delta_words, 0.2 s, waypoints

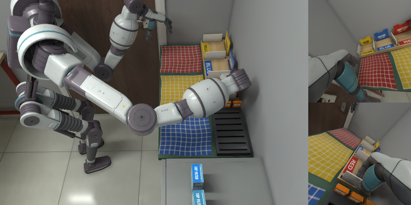R 278 1046 870, 1 100 0, 3 0 100, 13, tips 22 41 153, 29 74 155, 6 75 155. L -46 923 1239, 0 100 0, -91 0 -41, 119, tips 21 14 152, 30 -130 154, 6 -130 154. Base. Camera 1125, -6 78 62, 100 8 0

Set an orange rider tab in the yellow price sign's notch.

R up 14 open 1t500500500i500500500m500500500 L right 0
